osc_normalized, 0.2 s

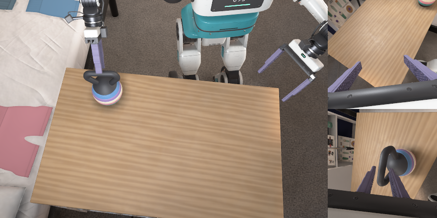R 312 -556 219, 61 -4 -79, -79 10 -61, 40. L 465 89 241, 25 -52 -82, -90 -44 0, 128. Camera 920 -370 1229, -37 4 -93, 11 99 0

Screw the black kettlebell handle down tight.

[-0.031, 0.001, 0.035, 0.000, 0.000, 0.000, 0.38, 0.000, 0.000, 0.000, 0.000, 0.000, 0.000, -1.00]
